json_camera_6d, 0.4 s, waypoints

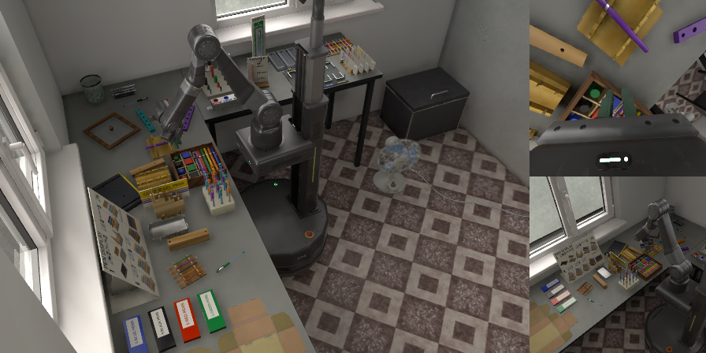R -389 -145 2114, 11 54 84, 40 -80 46, 15. Base. Camera 1514, -2 -69 -72
{"arm": {"position": [-0.389, -0.145, 2.114], "rotation": [-0.912, -0.281, 0.298, 0.395, -0.796, 0.459], "gripper": 0.015}, "base": [0.000, 0.000, 0.000]}

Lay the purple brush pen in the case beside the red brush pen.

{"arm": {"position": [-0.451, -0.171, 2.144], "rotation": [-1.000, 0.023, 0.002, -0.017, -0.783, 0.622], "gripper": 0.015}, "base": [0.000, 0.000, 0.000]}
